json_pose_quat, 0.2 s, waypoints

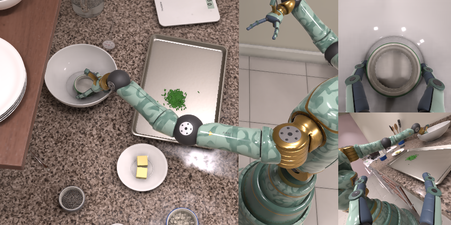R 382 -101 128, -18 98 -9, 91 13 -39, 83, tips 0 -50 96, 0 49 97. L 613 427 22, 63 28 -72, 41 -91 0, 81, tips 0 46 96, 0 -46 97. Camera -59 804 1337, 30 -35 -89, -64 -76 9
{"right": {"position": [0.382, -0.101, 0.128], "rotation": [0.593, -0.576, -0.464, -0.318], "gripper": 0.083, "thumb": [0.000, -0.050, 0.096], "index": [0.000, 0.049, 0.097]}, "left": {"position": [0.613, 0.427, 0.022], "rotation": [0.077, -0.907, -0.196, -0.365], "gripper": 0.081, "thumb": [0.000, 0.046, 0.096], "index": [0.000, -0.046, 0.097]}}

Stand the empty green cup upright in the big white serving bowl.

{"left": {"position": [0.611, 0.426, 0.029], "gripper": 0.083, "thumb": [0.000, 0.050, 0.096], "index": [0.000, -0.050, 0.097]}}
